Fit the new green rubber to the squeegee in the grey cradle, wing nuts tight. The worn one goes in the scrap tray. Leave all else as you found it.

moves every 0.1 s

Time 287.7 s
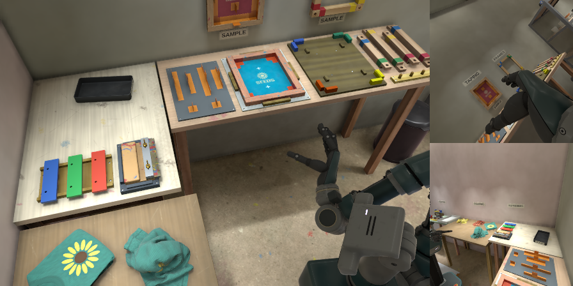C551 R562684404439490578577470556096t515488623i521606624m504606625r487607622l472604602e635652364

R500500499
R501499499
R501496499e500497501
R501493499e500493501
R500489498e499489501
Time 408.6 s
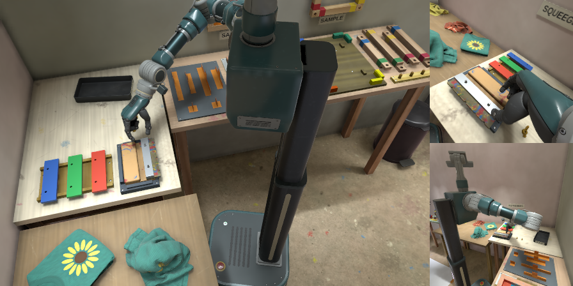C551 R432728449511595470416493447027t515518625i515575626m506543574r490540566l479540559e495656537

R514499471498520494500
R513501472498520494500
R512504474498519495500
R509512480499514496500
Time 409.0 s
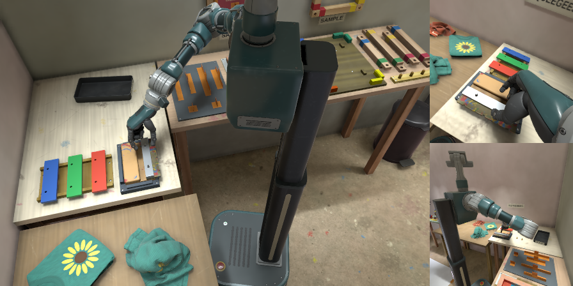C551 R437729438509593465404499471027t515518625i515575626m506543574r490540566l479540559e497668533

R506519488499509498500
R502520495
R501516498
R501513499
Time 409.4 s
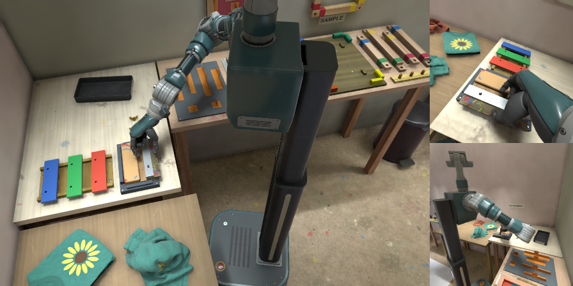C551 R437736436509593464403500476027t515518625i515575626m506543574r490540566l479540559e499674529

R501512499
R501507499
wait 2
Rt500503500i500497500
Rt500506500i500495500
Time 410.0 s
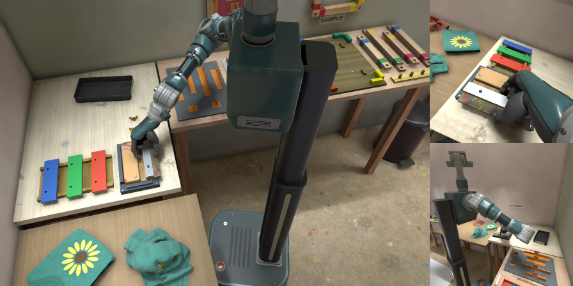C551 R437738436509593464403500476026t515518625i515575626m506543574r490540566l479540559e499676528

Ri500494500
Rt500505500i500494500
Rt500505500i500494500
Rt500505500i500494500
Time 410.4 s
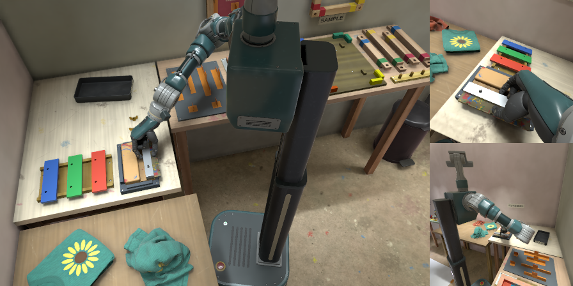C551 R437738436509593464403500476016t515525625i515568626m506543574r490540566l479540559e499676528

Rt500505500i500499500
hold
Rt500508498i501491498m500500499
Rt501515495i502482494m500500497r500500497l500500498
Rt502521493i504476492
Rt502521493m500500497r500500497l500500497
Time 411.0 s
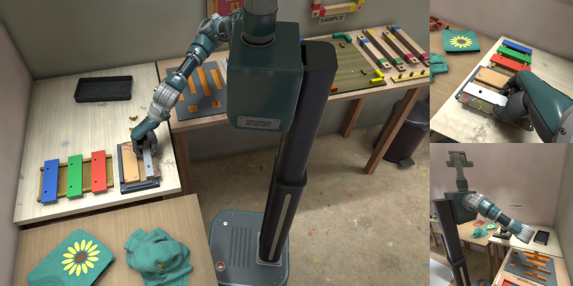C551 R437739436509593464403500476011t515528624i516565625m507543571r490540563l479540557e499676528

Rm500500497r500500497
Rm500500497r500500497l501501498
Ri502478492m500500497r500500497l501501498
hold
Rm500500497r500501497l500500498
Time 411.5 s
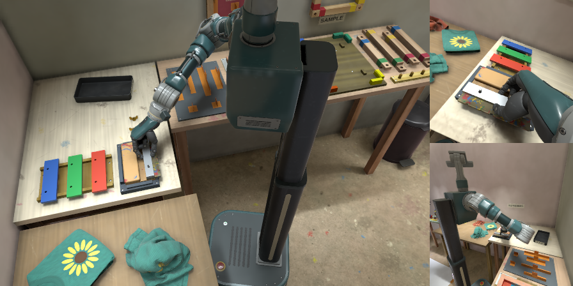C551 R437738436509593464403500476011t516529624i516565625m507543567r490540560l479541554e499676528

R501497499
R501493499m500500497l500500498
R501489499t502521493m500501498r499501498l500501498
R501486499
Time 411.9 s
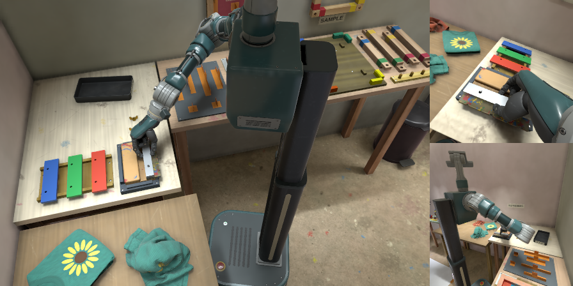C551 R437736436509593464403500476011t515529624i515565625m507544564r490541557l479541552e499675529

R501485499e496491504
R501486499m500501499r500502499
R501490499
hold
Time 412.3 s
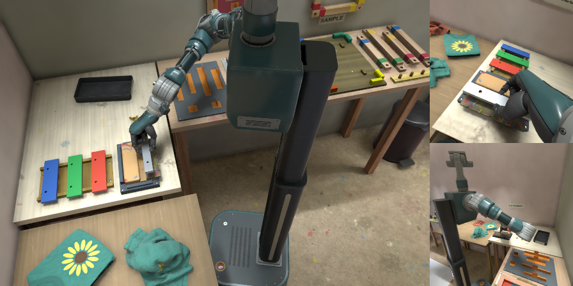C551 R438731436508593464403500476011t515529624i515565625m507545563r490543556l478542551e498672530

hold
hold
R494499504500504500500
R487499511500509500500
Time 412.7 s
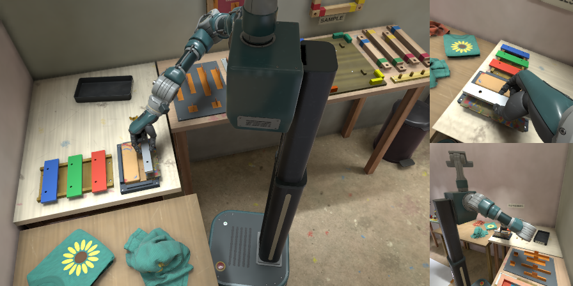C551 R437731437508593464402500478011t515529624i515565625m507545563r490543556l478541551e498672530

R479499518500514500500
R474499523500517500500
R471498525500519500500
R470498526500520500500
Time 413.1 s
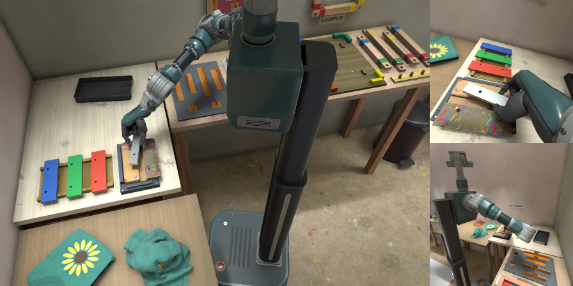C551 R426731446500593462400500500011t515529624i515565625m507545563r490543556l478541551e500673530

R470498525500520500500e496501497
R470499525501520500500
R469498526501520500500
R470498525500520500500
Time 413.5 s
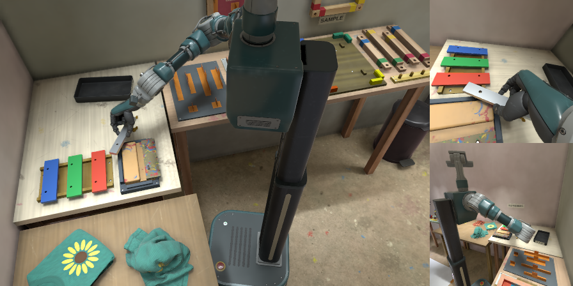C551 R415730455491593464403500524011t515529624i515565625m507545563r490543556l478541551e498675528

R470498525500520500500
R471499525500519500500
R471499524501518500500
R474501522501517500500e487504490
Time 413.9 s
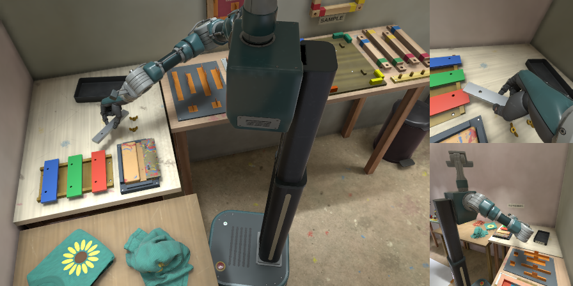C551 R401730468481593468415500552011t515529624i515565625m507545563r490543556l478541551e494677525

R479508517500515500500e489505490
R485514513500511501500
R491520507501506501500
R496523502501503500500
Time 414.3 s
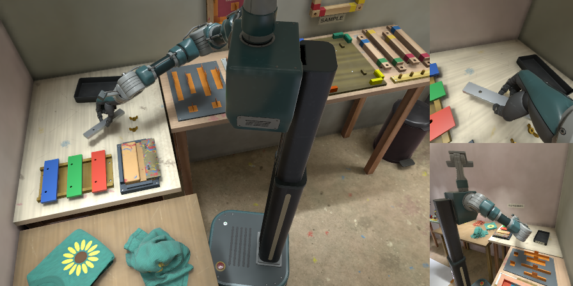C551 R394734474476593471424500565011t515529624i515565625m507545563r490543556l478541551e491680521

R500522500
R501517499
R501512500
R501509499
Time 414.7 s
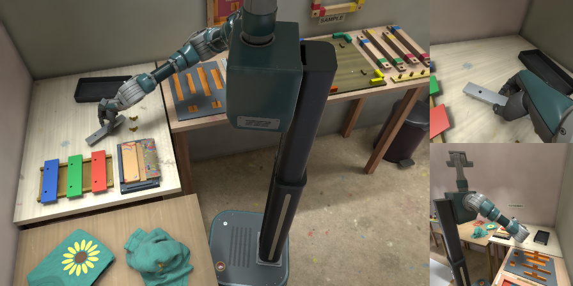C551 R393743474476593472425500566011t515529624i515565625m507545563r490543556l478541551e491683518

R501508499
R501507498
R501507498
R501506499
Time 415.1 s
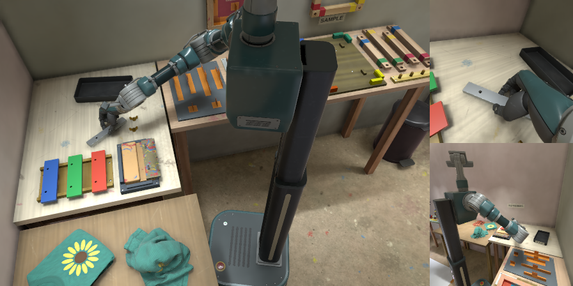C551 R393747474476593472425500566011t515529624i515565625m507545563r490543556l478541551e491685517

hold
R501500500
hold
hold
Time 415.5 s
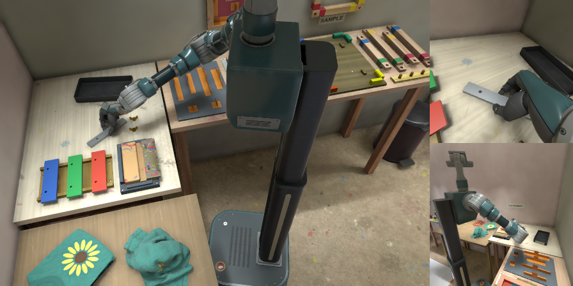C551 R393748474475593472425500566011t516529624i515565625m507545563r490543556l478541551e491685516

R501500499t501511497i502489497
Rt500501500i500499500
Rt500499500i500501500
Rt500499500i500502500
Rt500498500i500502500
Rt500498500i500502500
Rt500491500i500508500m500499504r500498504l500500502
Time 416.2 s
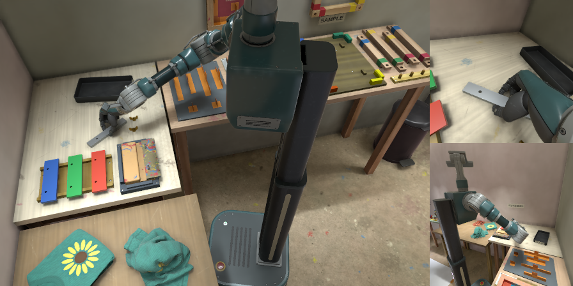C551 R393748474476593472425500566015t516526625i515568626m507545563r490543556l478541551e491685516

Rt500490500i500509500m500498507r500499503l500499503
Rt499490499i499509499m500498507r500498507l501498506
Rt499493499i499506499m500500506r500500504
Rt499500500i500502500m500500505r500500504l500500503
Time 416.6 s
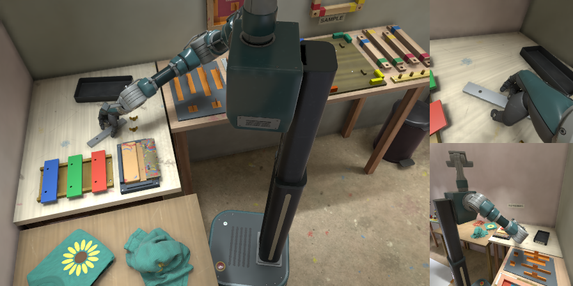C551 R393748474476593472425500566029t515516624i515577625m507543570r490541561l479540556e491685516

Rt500503500i500498500r500500502l500500502
Rr500500502l500500502
Rt501507500i501494500r500499502
Rt501515498i502487498m500500497r500499499l500500499
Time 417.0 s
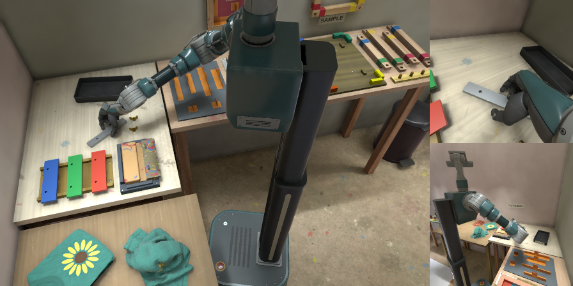C551 R393748474476593472425500566026t515518624i515575625m507543574r490541565l479540559e491685516

Rt501522496i502480496r500500497l501500497
Rt499495501i499504501m500500501r500500501l500499501
Rt499489502i498510502l500500502
Rt499487501i499511501r500500502l500500502
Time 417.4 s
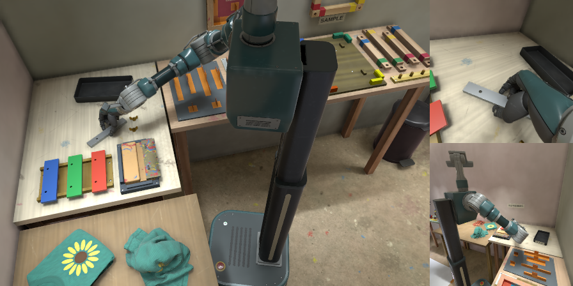C551 R393748474476593472425500566020t515523624i515572625m507543573r490540565l478539559e491685516

Rt500494500i500504500r500500501
Rt500497500
R501495499t500495500i500502500
R501485499t500491500i500506500e498492506
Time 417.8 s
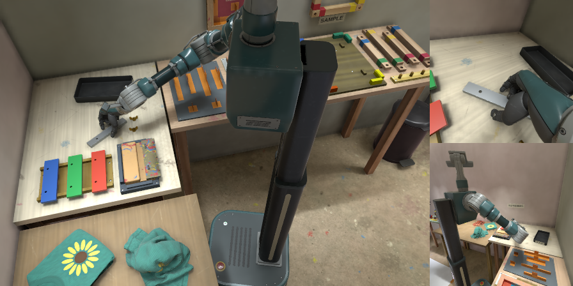C551 R393747474476593472425500566029t515516624i515577625m507543574r490540566l479539559e491685516

R502472498500499501500t500494500e498487511
R505459495500497501500t500498500
R514460489500493500500t500501500
R523468481500487501500
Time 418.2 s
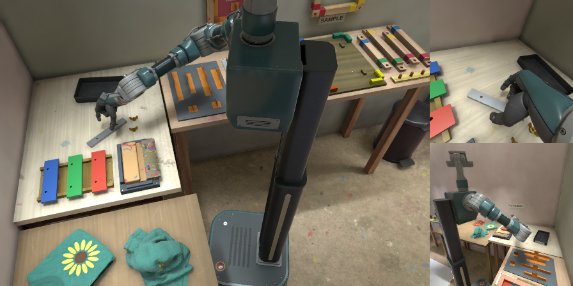C551 R394736473475593472423499564038t515510624i515582625m507543574r490540566l479539559e492679522

R531484476500482501500
R534494474500480501500
R534499473500480501500e513491513
R533500473500480502500
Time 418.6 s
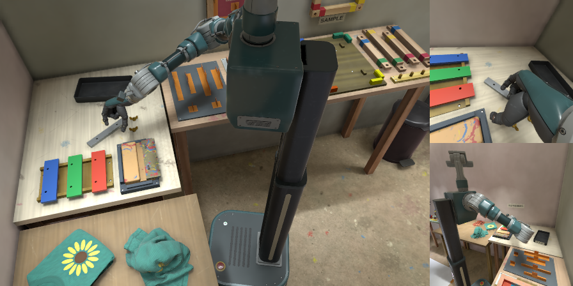C551 R406730464482592467410498544037t515511624i515582625m507543574r490540566l479539559e497676527

R533500473500480502500
R534501473500481501500
R534501473501481501500
R533501474501480502500
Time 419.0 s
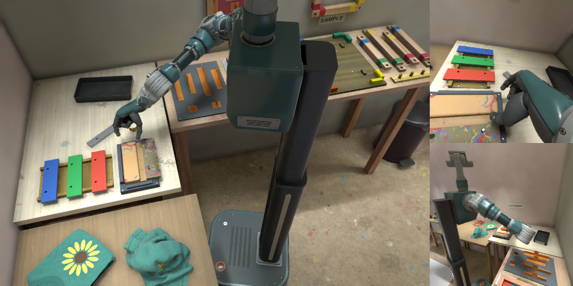C551 R422730451491592463401496515037t515511624i515582625m507543574r490540566l479539559e501674530

R533501473500480502500
R533501473500481501500e502494505
R531502475500482501500e499494503
R526505479500485501500
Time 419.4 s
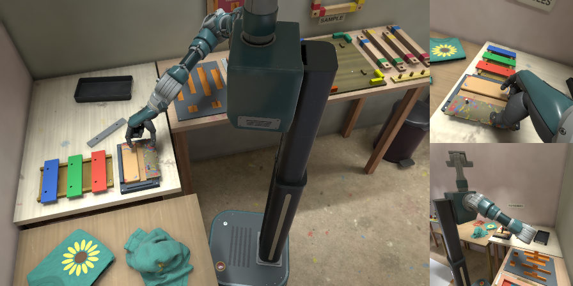C551 R435731441499593462401494487037t515511624i515582625m507543574r490540566l479539559e502673531

R519510484500489501500
R511518490500494500500
R505520496500497500500
R502517498
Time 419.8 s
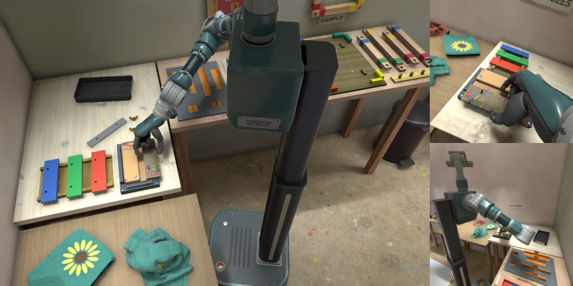C551 R440737437503593462403493477037t515511624i515582625m507543574r490540566l479539559e503675530

R501513499
R501511499
R501508499
R501504499
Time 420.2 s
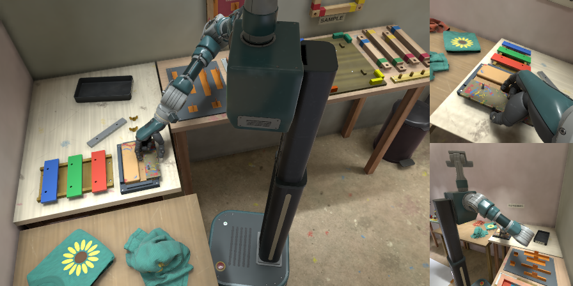C551 R440741437503593462403493476037t515511624i515582625m507543574r490540566l479539559e504677529

hold
hold
Rt500505500i500495500
hold
Ri500495500
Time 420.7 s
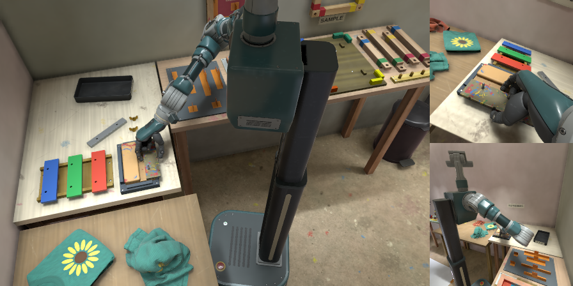C551 R440742436502593462403493476034t515513624i515580625m507543574r490540566l479539559e504677529

Rt500504500i500495500
Rt500504500i500495500
Rt500499500i500500499
Rt501505499i501494499m500500499
Rt501512498i501487498m500500497r500500497l500500498
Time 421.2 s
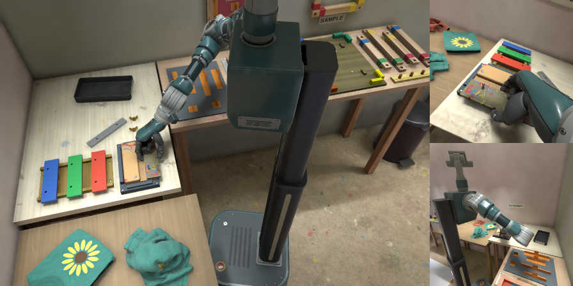C551 R440742436502593462403493476030t515515625i515577625m507543574r490540566l479539559e504677529

Rt501518497i502483497l501500497
Rm500500497r500500497
R501501500t501518497i502482497m500500497r500500497l501501498
Rm500500497l501500498
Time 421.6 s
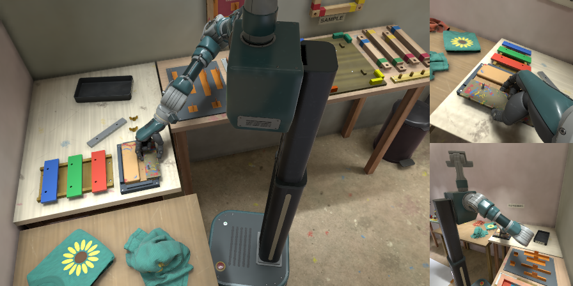C551 R440742436502593462403493476027t515517624i515575625m507543570r490541562l479540556e504677529

Rm500500497r500500497l500500498
Rm500500497l500500498
Rm500500497r500500497l500500498
R501498500
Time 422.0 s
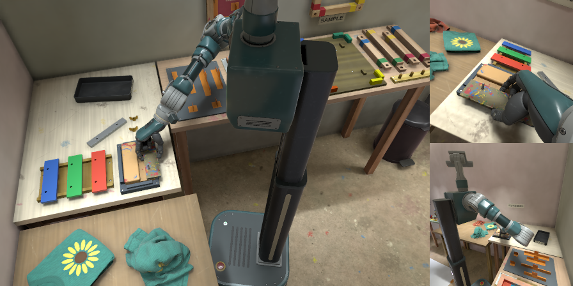C551 R440742437502593462403493476027t515517624i515575625m507543566r490541559l479540554e504677529

R501492500m500500497r500501497l500501498
R501485499
R501481498
R501481499m500501499r499501499l500501499
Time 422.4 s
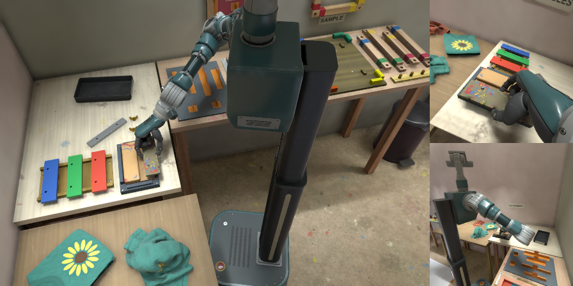C551 R440736437503593462403493477027t515517624i515575625m507543563r490541557l478541552e503675530

R501483499
R501487499
hold
hold
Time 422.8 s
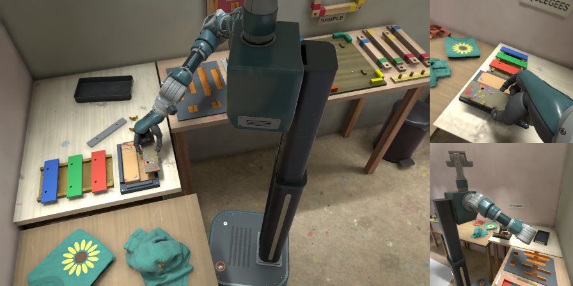C551 R440732437503593462403493477028t515517624i515575625m507544563r490542556l478542551e503673531

R500499499
hold
R498499503500502500500
R495500510500505500500e503495504
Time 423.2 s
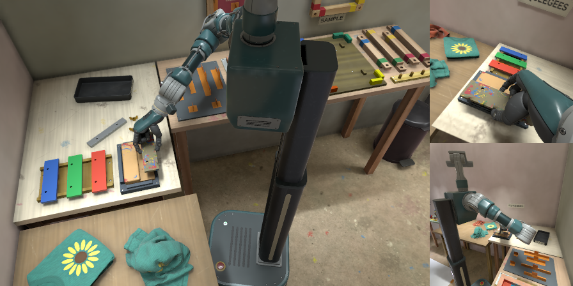C551 R439732438502592462403493478028t515517624i515575625m507544563r490542556l478542551e503673531

R489501519500510500500e506494506
R483501528500515500500
R479500534500518499500
R479500536499519499500
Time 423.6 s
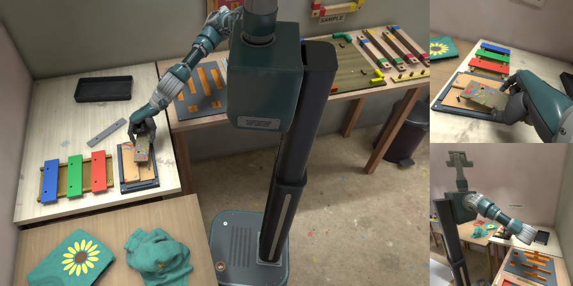C551 R433732448496592462400494496028t515517624i515575625m507544563r490542556l478542551e506671533

R478500536499519499500
R478502536500520499500t502518497i501483497m500501500r500501499
R477501536500520500500
R478501536500520500500
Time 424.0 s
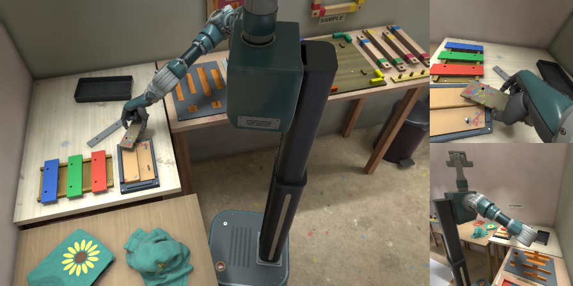C551 R422733465485592464404495527028t515517624i514575625m507545563r490543556l478542551e509671534

R478500536500519499500e499498501
R478500535500519499500e496498500
R477500536500519499500e495500499
R477501536500520500500e495503497
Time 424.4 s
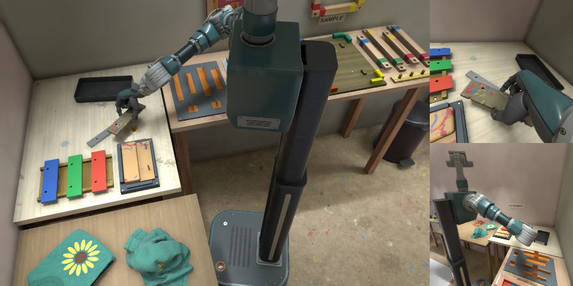C551 R413733481477592468414497551028t515517624i514575625m507545563r490543556l478542551e508671534

R478501535500520500500
R478500535500520499500
R478500535500519499500
R477500536500519499500
